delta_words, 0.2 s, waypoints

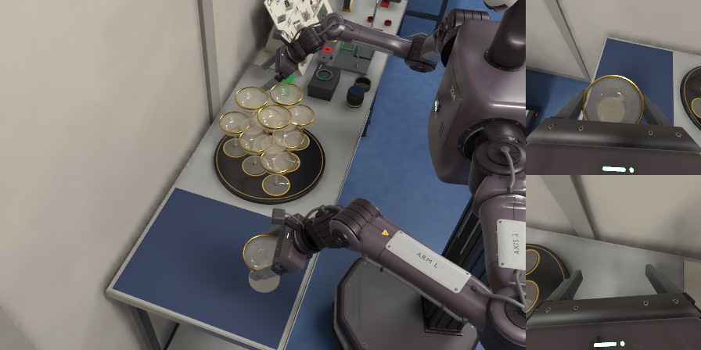R 12 1082 1337, -69 72 3, 4 0 100, 110. L 4 950 574, -65 74 15, 22 0 98, 91. Camera 1178, 0 76 64, 100 -1 0

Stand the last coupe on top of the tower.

R right 0 L up 37 away 42 cw 6 close 9
